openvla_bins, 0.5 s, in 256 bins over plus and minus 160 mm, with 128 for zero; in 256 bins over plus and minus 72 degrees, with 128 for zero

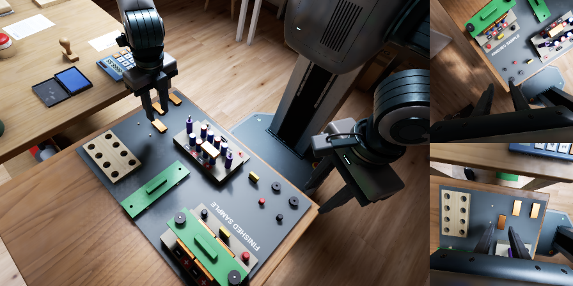R -167 -90 748, -8 57 82, 71 -55 45, 40. L 208 106 513, -8 57 82, -31 -80 52, 42. Camera 662, 8 -57 -82

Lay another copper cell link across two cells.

126 138 142 128 128 128 79 128 128 128 128 128 128 83
